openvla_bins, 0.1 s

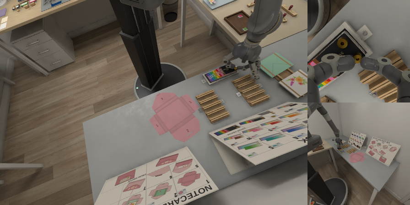R 450 -188 758, 16 40 90, 91 29 -29, 7, tips 0 -18 158, 30 106 171, 0 13 160, -30 108 170. Base. Camera 1516, -16 -41 -90

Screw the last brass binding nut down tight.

128 128 128 135 146 168 0 128 128 128 128 127 129 128 128 128 128 128 128 128 128 128
